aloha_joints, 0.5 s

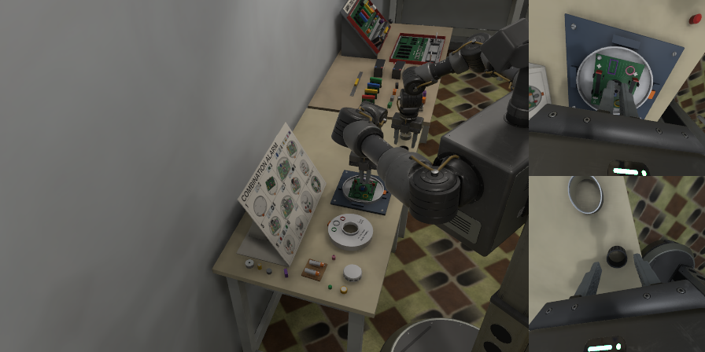R joints 88 29 -124 74 -56 7 23, 586 -321 51, 1 0 -100, -91 -42 -1, 58. L joints 83 -13 -116 58 -65 7 105, 536 -42 54, 0 0 -100, -86 -52 0, 11. Torso joints 803. Base. Camera -350 964 1227, 64 -41 -65, -60 -79 -9
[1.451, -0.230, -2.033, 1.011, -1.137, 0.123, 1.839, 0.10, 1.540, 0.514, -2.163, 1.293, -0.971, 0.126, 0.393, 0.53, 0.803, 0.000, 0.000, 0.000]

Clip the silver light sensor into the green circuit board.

[1.422, -0.230, -2.046, 0.986, -1.120, 0.113, 1.828, 0.00, 1.540, 0.514, -2.163, 1.293, -0.971, 0.126, 0.394, 0.53, 0.803, 0.000, 0.000, 0.000]
